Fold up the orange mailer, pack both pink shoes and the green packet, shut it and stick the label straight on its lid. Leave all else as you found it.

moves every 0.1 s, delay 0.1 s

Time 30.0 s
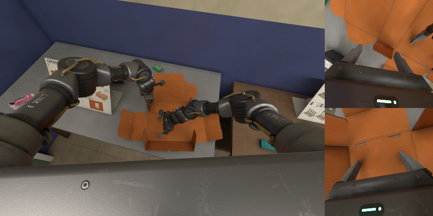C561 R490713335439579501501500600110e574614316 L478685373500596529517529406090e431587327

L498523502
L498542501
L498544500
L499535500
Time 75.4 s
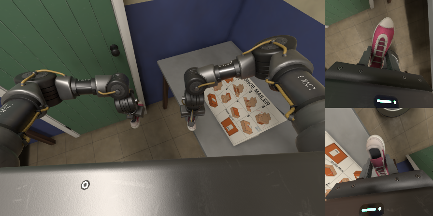C561 R536676330512599501401513495037e579576335 L462675337503597524598502480040e402592319

B453499518
L501500501 B459499515
B466499511
B475499508
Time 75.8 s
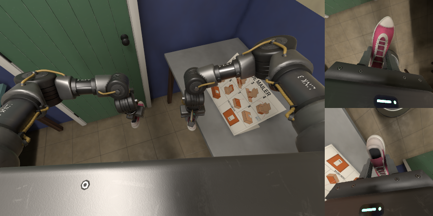C561 R536676330513599501401513495037e579576335 L463676337503597524598502480039e402592319

B483500505
B491500502
B498500500
B502500495
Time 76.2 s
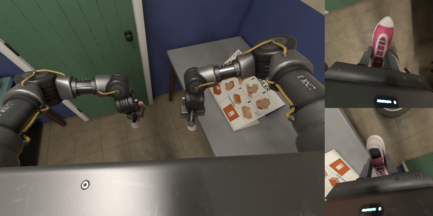C561 R536676330513599501401513495037e579576335 L463675337503597524598502480039e402592320

B503500488
B503500481
B504499475
B505499469
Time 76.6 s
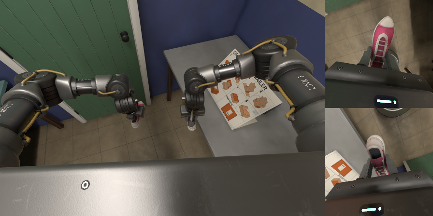C561 R536676330513599501401513495036e579576334 L463676337503597524598502480039e402592318

R501500500 L501500500 B506499463
L501500501500501500500 B507499458
R501500500 L501500501 B508499452
B509499447
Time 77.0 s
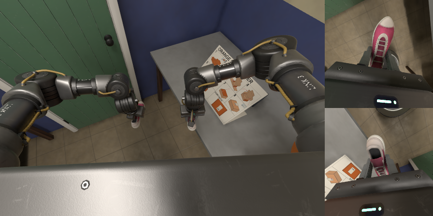C561 R536676330513599501401513495036e579576334 L463676337503597524598502480039e402592319

B510499443
B510499438
B511499434
B512499430
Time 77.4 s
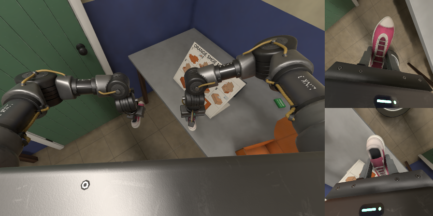C561 R536676330513599501401513495036e582576333 L463676337503597524598502479039e405592322

L501499500 B512499427
B512499423
B512499422
R501499499 B513498419
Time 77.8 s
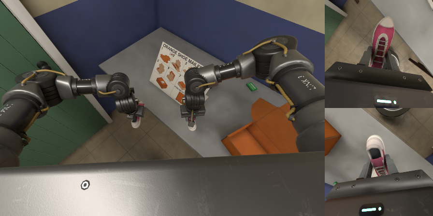C561 R536676330513599501401513495036e579576334 L463676337503597524598502479039e402592318

B513498418
B514498417
B514498419
B513498418
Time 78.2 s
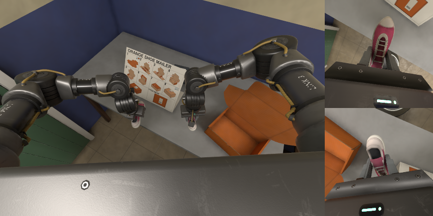C561 R536676330512599501401512495036e579576334 L463676337503597524598502479039e402592319

B513498418
B513498418
B513498420
B512498423
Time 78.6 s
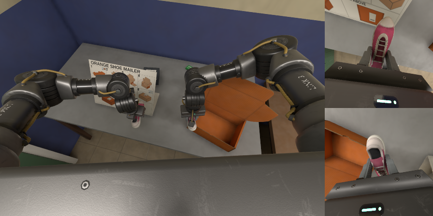C561 R537676330513599501401513495036e579576334 L463676337503597524598502479039e402592319

B512498426
B511498428
B511498431
B510498435
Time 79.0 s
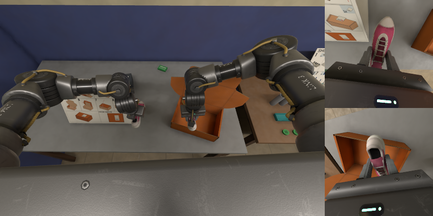C561 R536676330512599501401512495036e579576334 L463676337503597524598502479039e402592318

B510498438
B509498444
B508498448
L499500499 B507498453
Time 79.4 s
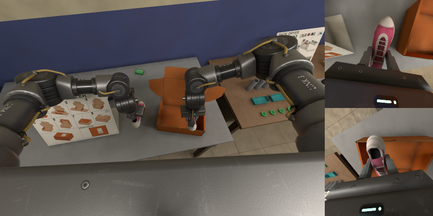C561 R536676330512599501401512495036e579576334 L463676337503597524598502479039e402592319

R499499499 B506498458
B505498464
B504498468
B503498474
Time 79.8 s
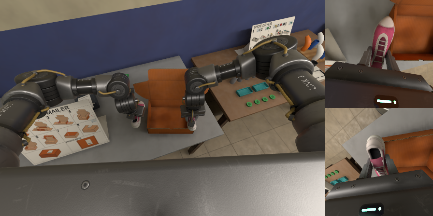C561 R536676330512599501401512495036e580576334 L463676337503597524598502479039e403592320

B503498481
L499499499 B502498487
R499500500
hold
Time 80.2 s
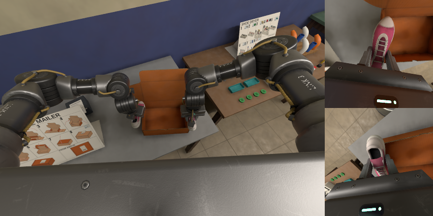C561 R536676330512599501401512495036e579576334 L463676337503597524598502479039e402592319

hold
hold
hold
hold
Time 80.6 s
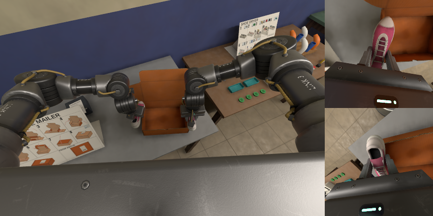C561 R536676330513599501401513495036e579576334 L463676337503597524598502479039e402592319

hold
hold
hold
L516500505498495502500e526495511 B500500500
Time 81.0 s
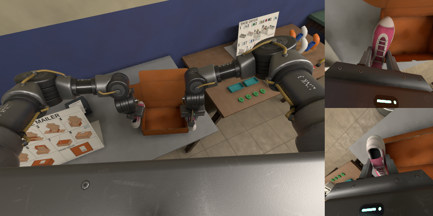C561 R536676330512599501401512495036e579576334 L463676337503597524598502479039e402592319

L532501512497490504500e551494517
L539501515496488505500e561496515
L539502514496487505500
L531512511496487505500
